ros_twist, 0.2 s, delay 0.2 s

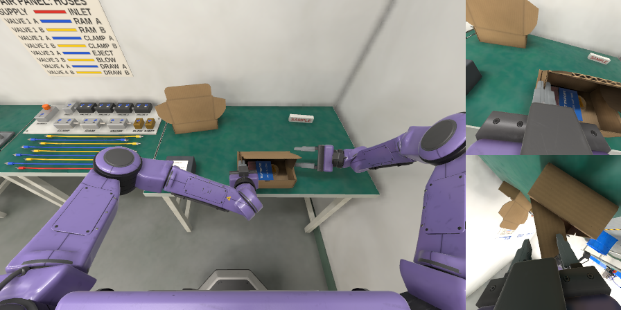R 558 -255 134, 30 91 -30, -71 -1 -70, 52. L 526 -36 124, 92 2 -39, 3 -100 4, 2. Base. Head 0 52. Camera 125 0 698, 62 0 -79, 0 -100 0

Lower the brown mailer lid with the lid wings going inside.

right_twist: {linear: {x: 0.009, y: 0.030, z: 0.011}, angular: {x: 0.00, y: 0.00, z: 0.00}}
right_gripper: {position: 0.000}
left_twist: {linear: {x: 0.000, y: 0.000, z: 0.000}, angular: {x: 0.00, y: 0.00, z: 0.00}}
left_gripper: {position: 0.000}
cmd_vel: {linear: {x: 0.000, y: 0.000}, angular: {z: 0.00}}
head: {pan: 0.00, tilt: 0.00}
